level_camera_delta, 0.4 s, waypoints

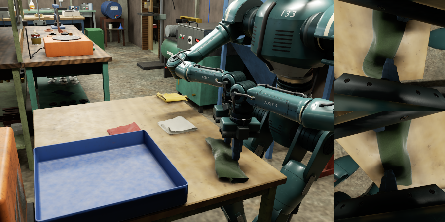R 219 475 935, 0 100 1, -100 0 -8, 0. L 224 476 827, -1 100 -1, 100 1 6, 0. Base. Camera 518, 1 37 93, 100 -2 0

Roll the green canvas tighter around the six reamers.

R500509501500500500505 L500508500500500500501 B500500500
